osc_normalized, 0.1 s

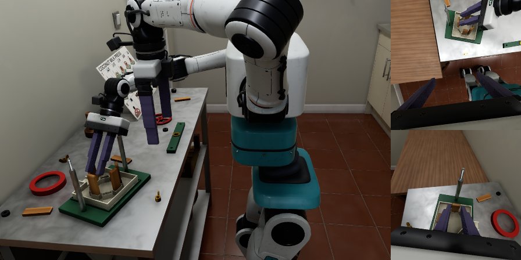R 536 196 117, 19 60 -77, 95 -30 0, 30. L 295 265 304, 0 0 -100, 0 -100 0, 128. Base. Camera 91 927 641, 16 -87 -46, -99 -14 -7

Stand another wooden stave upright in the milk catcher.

[-0.005, -0.009, 0.114, 0.000, 0.000, 0.000, 0.54, 0.000, 0.000, 0.000, 0.000, 0.000, 0.000, -1.00, 0.000, 0.000, 0.000]
